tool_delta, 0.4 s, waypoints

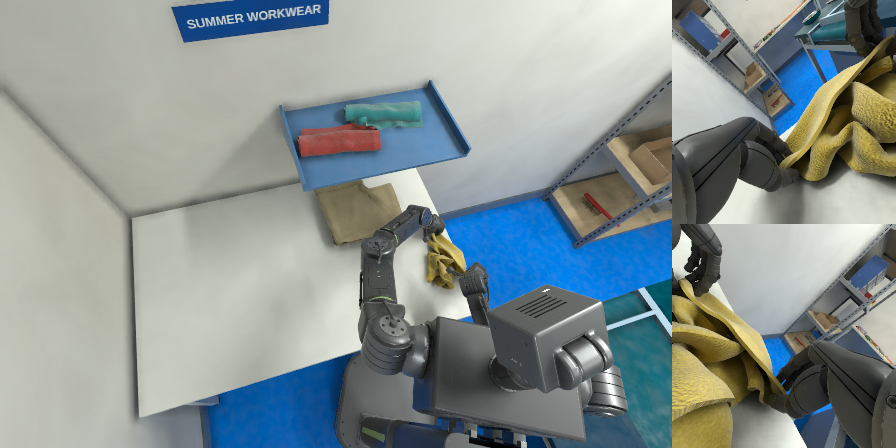R 548 1186 429, 4 100 9, 71 -9 70, 11, tips 13 26 104, 18 49 105, 3 50 105, -10 45 103, -23 49 92. L 443 1198 597, 6 100 -3, -95 4 -32, 13, tips 13 -27 105, 18 -52 106, 4 -53 105, -11 -50 102, -23 -51 92. Base. Camera 1214, 5 88 47, 100 -6 0

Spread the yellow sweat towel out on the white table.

R499499501500500500490t499506500i500491499m500493500r500494499l500490500 L501497503497500500487t500493500i500511499m500508500r500508500l500508500 B500500500
